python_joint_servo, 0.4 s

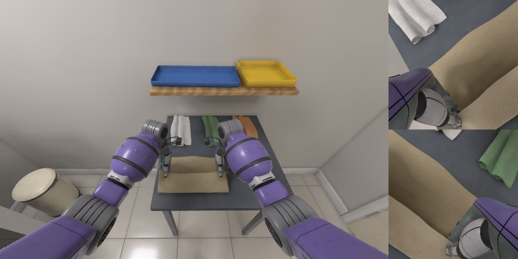R joints 48 6 -23 73 17 -101 18, 452 -111 52, -63 -3 -78, 78 3 -63, 0, tips 14 43 125, 21 53 126, 4 51 126, -12 47 121. L joints 48 9 -26 73 22 -100 21, 452 119 51, -63 2 -78, -78 2 63, 0, tips 15 -41 126, 20 -52 126, 4 -49 127, -13 -47 122. Torso joints 495. Base. Head 0 45. Camera 132 0 631, 71 0 -70, 0 -100 0
right.servo_j([0.831, 0.106, -0.400, 1.266, 0.296, -1.760, 0.313])
right.gripper.move(0.000)
right.move_thumb(0.014, 0.043, 0.125)
right.move_index(0.021, 0.053, 0.126)
right.move_middle(0.004, 0.051, 0.126)
right.move_ring(-0.012, 0.047, 0.121)
left.servo_j([0.843, 0.165, -0.459, 1.276, 0.380, -1.742, 0.359])
left.gripper.move(0.000)
left.move_thumb(0.015, -0.041, 0.126)
left.move_index(0.020, -0.052, 0.126)
left.move_middle(0.004, -0.049, 0.127)
left.move_ring(-0.013, -0.047, 0.122)
torso.move(0.495)
base.move(0.000, 0.000, 0.000)
head.move(-0.001, 0.780)

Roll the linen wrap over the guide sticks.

right.servo_j([1.005, 0.067, -0.453, 0.893, 0.382, -1.687, 0.297])
right.move_thumb(0.017, 0.059, 0.119)
right.move_index(0.020, 0.041, 0.122)
right.move_middle(0.004, 0.046, 0.123)
left.servo_j([1.010, 0.117, -0.519, 0.913, 0.468, -1.678, 0.329])
left.move_thumb(0.016, -0.061, 0.118)
left.move_index(0.019, -0.039, 0.121)
left.move_middle(0.004, -0.043, 0.123)
